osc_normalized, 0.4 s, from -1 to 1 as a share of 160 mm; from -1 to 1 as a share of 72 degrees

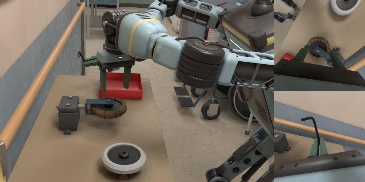R 692 -147 161, 95 -5 -31, 11 -88 47, 6. L 584 85 168, 0 0 -100, 90 45 0, 70. Base. Camera 588 984 580, -8 -90 -43, -100 6 6

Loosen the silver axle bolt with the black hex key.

[-0.051, 0.162, 0.010, -0.172, -0.069, 0.135, 1.00, 0.000, 0.000, 0.000, 0.000, 0.000, 0.000, -0.27, 0.000, 0.000, 0.000]
